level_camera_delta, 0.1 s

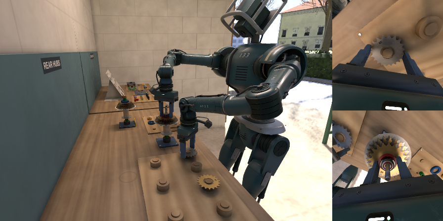R -5 307 909, -1 100 -1, -85 0 52, 44. L 87 423 756, 1 100 0, -52 0 -85, 80. Base. Camera 453, -1 30 95, 100 2 0

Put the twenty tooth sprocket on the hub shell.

R500500500500500500515 L500500500500500500490
